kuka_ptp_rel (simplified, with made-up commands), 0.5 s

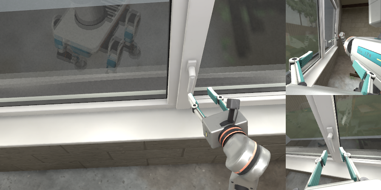R joints -29 44 100 129 -135 121 -43, 271 -680 1171, 84 -18 -51, -21 -98 0, 48. L joints 43 22 -9 126 -93 93 -57, 365 60 1250, -22 -97 -7, -96 23 -17, 144. Torso joints 287. Camera 16 -386 2004, 38 -16 -91, -50 -87 -5

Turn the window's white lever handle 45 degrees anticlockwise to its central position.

R: PTP_REL {A1 4.39, A2 -4.56, A3 -12.84, A4 1.11, A5 -3.76, A6 -9.24, A7 2.24}
